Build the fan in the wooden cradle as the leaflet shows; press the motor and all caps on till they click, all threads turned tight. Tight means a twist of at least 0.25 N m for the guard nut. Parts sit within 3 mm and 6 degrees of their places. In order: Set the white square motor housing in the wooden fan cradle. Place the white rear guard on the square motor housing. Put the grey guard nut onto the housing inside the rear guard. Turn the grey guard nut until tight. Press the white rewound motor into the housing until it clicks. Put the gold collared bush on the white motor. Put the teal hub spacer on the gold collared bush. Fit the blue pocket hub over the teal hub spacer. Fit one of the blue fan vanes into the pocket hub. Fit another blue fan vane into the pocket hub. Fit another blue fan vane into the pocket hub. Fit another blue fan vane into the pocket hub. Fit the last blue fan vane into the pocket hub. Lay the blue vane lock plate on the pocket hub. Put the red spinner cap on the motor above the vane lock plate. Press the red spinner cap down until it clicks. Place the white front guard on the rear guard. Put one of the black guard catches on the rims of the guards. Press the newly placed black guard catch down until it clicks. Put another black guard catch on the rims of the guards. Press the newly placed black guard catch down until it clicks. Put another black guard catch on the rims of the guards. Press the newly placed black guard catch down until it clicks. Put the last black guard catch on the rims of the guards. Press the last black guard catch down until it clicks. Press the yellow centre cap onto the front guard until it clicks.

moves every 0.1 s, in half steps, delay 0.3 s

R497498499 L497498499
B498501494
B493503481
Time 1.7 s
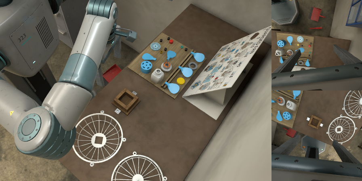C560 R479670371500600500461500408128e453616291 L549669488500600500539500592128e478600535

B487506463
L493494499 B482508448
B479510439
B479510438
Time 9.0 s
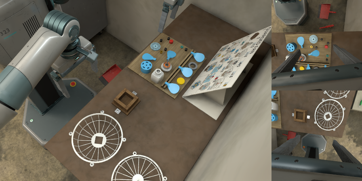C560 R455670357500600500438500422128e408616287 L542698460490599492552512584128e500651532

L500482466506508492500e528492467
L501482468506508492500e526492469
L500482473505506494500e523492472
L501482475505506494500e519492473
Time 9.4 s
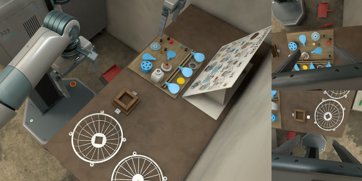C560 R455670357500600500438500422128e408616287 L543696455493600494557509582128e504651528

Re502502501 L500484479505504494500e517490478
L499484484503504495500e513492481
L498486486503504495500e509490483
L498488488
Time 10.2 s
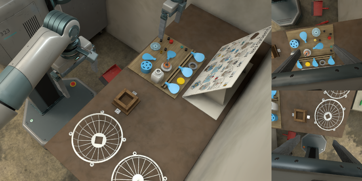C560 R455670357500600500438500422128e408616287 L543692447499600499562501579128e508648521

hold
hold
hold
L496496499
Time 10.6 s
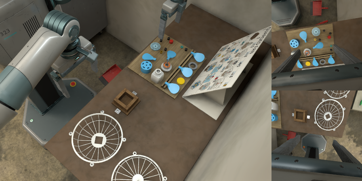C560 R455670357500600500438500422128e408616287 L544691447500600500563500578128e509647521

L493496498
hold
L496496499
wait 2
R490500488 L495502489
R484502475 L490508474
R472508448 L482520447
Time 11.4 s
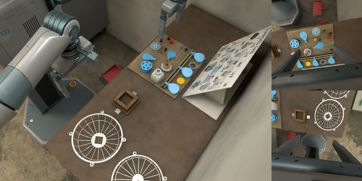C560 R455670357500600500438500422128e408616287 L543691447500600500563500578128e509647521

R462514422 L477530421500500500460
R451518398 L470540398500498500460
R444520383 L468546384500498500460
R440522376 L464550377499498498460e545516405
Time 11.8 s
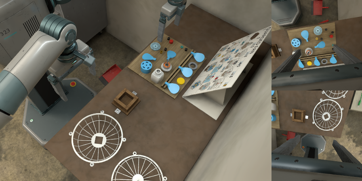C560 R452671350500600500438500422128e402618283 L542694440500600500563500578113e512648516

R440522374 L463552375499500498467e543516400
R438522375e379534444 L465548381
R438522375e374516454 L468544391
R438520375e372510461 L475532416
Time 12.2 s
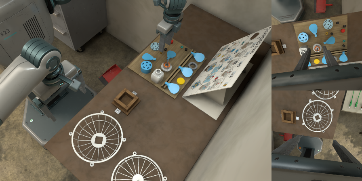C560 R445674334500600501438500422128e390623274 L537701424500600501562500579041e517650506

R440522374e376516468 L481522443
R441520380 L488512468
R447518391 L493506483
R458514414 L495502491
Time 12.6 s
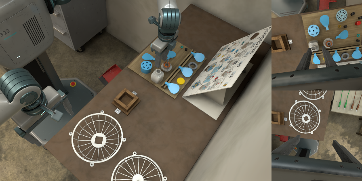C560 R434678311500600501438500422128e365628265 L533708407500600501562499578041e523653490

R469510438
R482506466
R491502484
hold
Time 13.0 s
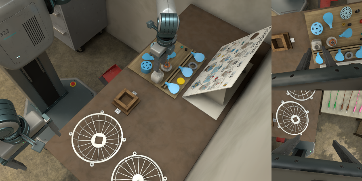C560 R427681296500600501438500422128e351632262 L532709404500600500562500578041e523653488

hold
hold
hold
hold
R497496503 L501498502
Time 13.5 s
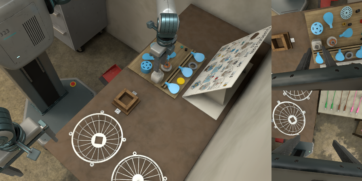C560 R426681294500600500438500422128e350633262 L532709404500600500562500578041e523653488

hold
hold
L499500502
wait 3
L498512501
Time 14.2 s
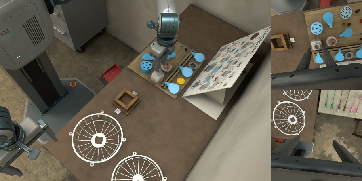C560 R426681294500600500438500422128e350633262 L532709404500600500562500578041e523653488

L498528501
L498550501
L498562501
L496556501
L499540502
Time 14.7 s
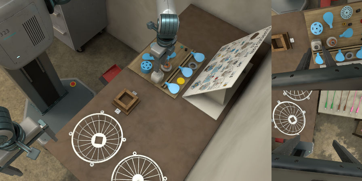C560 R426681294500600500438500422128e350633262 L532711404500600500562500578041e523654488

L498522501
R496498501
L498502501
hold
